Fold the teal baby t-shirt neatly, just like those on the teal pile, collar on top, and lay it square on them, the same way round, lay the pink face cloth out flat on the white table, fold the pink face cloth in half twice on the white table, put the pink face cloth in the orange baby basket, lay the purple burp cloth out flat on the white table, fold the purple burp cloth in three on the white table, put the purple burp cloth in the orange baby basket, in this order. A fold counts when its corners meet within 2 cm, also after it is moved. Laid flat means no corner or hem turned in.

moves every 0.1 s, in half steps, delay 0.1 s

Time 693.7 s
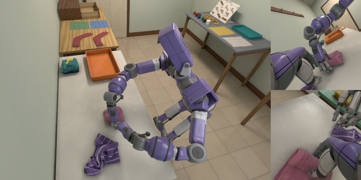C546 R481752416491595530528531409047t515516624i521578625m504578626r488579622e507694488 L495731384469589535558546433030t515476625i521431626m504430625r488431622e594702334

Rt500505500i500495500m500495500r500495500
R500502500t500504500i500495500m500496500r500495500
Rt500504500i500495500m500496500r500495500
Ri500495500m500495500r500495500
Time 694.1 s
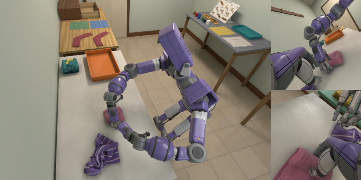C546 R481752416491595530528531409036t515520624i521572625m504572625r488573622e507694488 L495731384469589535558546433030t515476625i521431626m504430625r488431622e594702334

Rt500504500i500495500m500495500r500495500
Rt500504500i500495500m500496500r500495500
R500502500t500505500i500495500m500495500r500495500
Rt500505500i500495500m500495500r500495500
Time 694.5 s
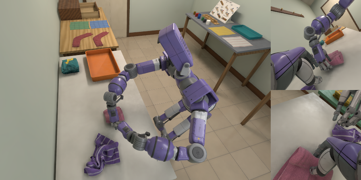C546 R481753416491595530528531409027t515523624i521566625m504566625r488566622e507694488 L495731384469589535558546433030t515476625i521431626m504430625r488431622e594702334

Rt500505500i500495500m500495500r500495500
R502502501t500506500i500495500m500495500r500495500
Rt500507500i500495500m500495500r500495500
R500504500t500507500i500494500m500495500r500495500
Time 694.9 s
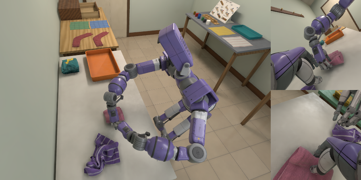C546 R481753416491595530528531409019t515526625i521560626m504560625r488560622e507694489 L495731384469589535558546433030t515476625i521431625m504430625r488431622e594702334

Rt500509499i500493499m500494499r500495500
Rt500504499i500492499m500494499r500495500
R499502502i500492499m500494499r500494500
Ri499492499m500494500r500494500
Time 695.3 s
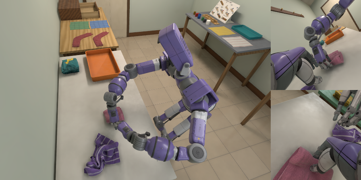C546 R481753416491595530528531409014t515527626i522556626m504556626r487554622e507694488 L495731384469589535558546433030t515476625i521431625m504430625r488431622e594702334

Ri499492498m500494500r500494500
Rm500493499
Rt501514497i499493498m501496498
Rt502528492i499487495m501494496
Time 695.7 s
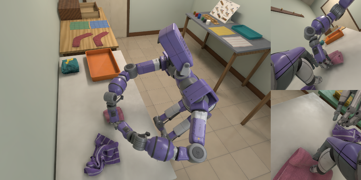C546 R481753416491595530528531409011t515525626i521550626m503551627r487548622e507694488 L495731384469589535558546433030t515476625i521431625m504430625r488431622e594702334

Rt504540485i498481491m501491494
Rt505541483i497479490m501490494
Rt504541483m501490495
Rt505541482i497480490m501489495
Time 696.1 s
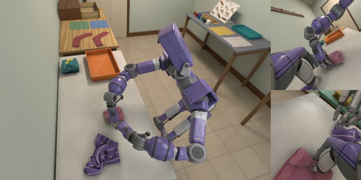C546 R481753416490595530528531409005t515528626i521548625m504549625r487547622e507694489 L495731384469589535558546433030t515476625i521431625m504430625r488431622e594702334

hold
Rt505542482m501489495
hold
hold
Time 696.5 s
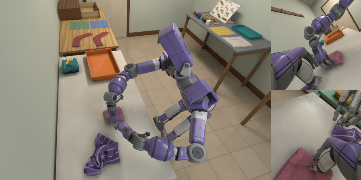C546 R481753416490595530528531409004t515528626i521548625m503548625r487547622e507694489 L495731384469589535558546433030t515476625i521431625m504430625r488431622e594702334

hold
hold
R500496500
R502490501
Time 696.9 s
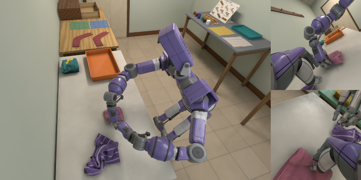C546 R481752416490595530528531409004t516528626i521547625m507547625r487547622e507694488 L495731384469589535558546433030t515476625i521431625m504430625r488431622e594702334

R501484503498500499500
R501482503
R498478503
R498474503
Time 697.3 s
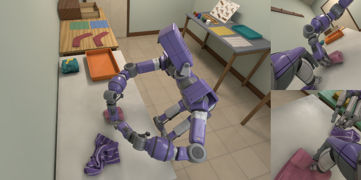C546 R481749417491595529528531409003t516529626i521548625m508547625r487547622e507693490 L495731384469589535558546433030t515476625i521431625m504430625r488431622e594702334

R497474505
R498476506
R499478509
R498476511501502498500
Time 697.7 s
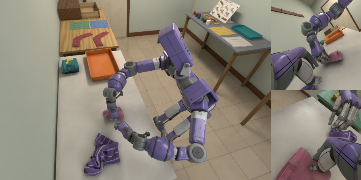C546 R481744418491595529528531409003t516529626i521548625m508547625r487547622e506690491 L495731384469589535558546433030t515476625i521431625m504430625r488431622e594702334

R496476514
R496478514
R496482514
R496484514500502500500
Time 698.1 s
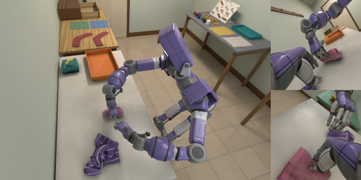C546 R480739420492595530528531409003t516529626i521548625m508547625r487547622e506688493 L495731384469589535558546433030t515476625i521431625m504430625r488431622e594702334

R495488511
R497492508
hold
R499498502
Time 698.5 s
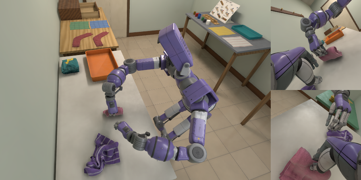C546 R480737423492595530527531409003t516529626i521548625m508547625r487547622e505687495 L495731384469589535558546433030t515476625i521431626m504430625r488431622e594702334

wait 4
R501496503
R498490506
R496484514
R495480518
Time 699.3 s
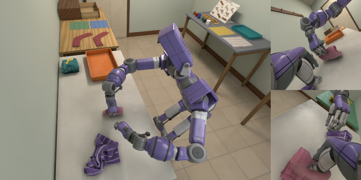C546 R479736423492595530527531409003t516529626i521548625m508547625r487547622e505687496 L495731384469589535558546433030t515476625i521431625m504430625r488431622e594702334

R495478523
R494474524499500502500e497482522
R491474528
R491476528
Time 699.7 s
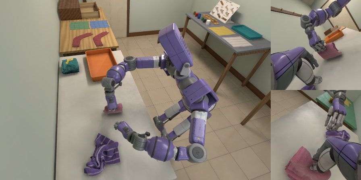C546 R478731428491595529527530409003t516529626i521548625m508547625r487547622e505685500 L495731384469589535558546433030t515476625i521431626m504430625r488431622e594702334

R491480528
R490478530
R491480532
R491480532
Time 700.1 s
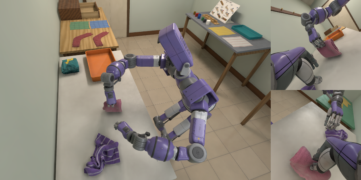C546 R476726434491595529527530409003t516529626i521548625m508547625r487547622e505682505 L495731384469589535558546433030t515476625i521431625m504430625r488431622e594702334

R491482532
R491484532
R490488530
R491488528
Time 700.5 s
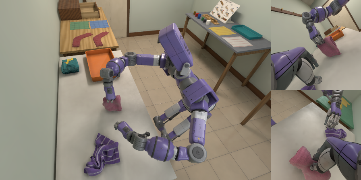C546 R474723441491595529527530408003t516529626i521548625m508547625r487547622e505681510 L495731384469589535558546433030t515476625i521431625m504430625r488431622e594702334

R493492522
R496494514
R498498506
hold
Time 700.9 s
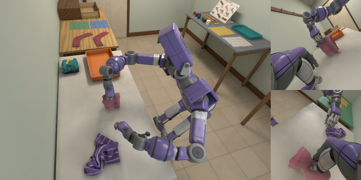C546 R473721445491595529527530409003t516529626i521548625m508547625r487547622e506680513 L495731384469589535558546433030t515476625i521431626m504430625r488431622e594702334

hold
hold
hold
hold
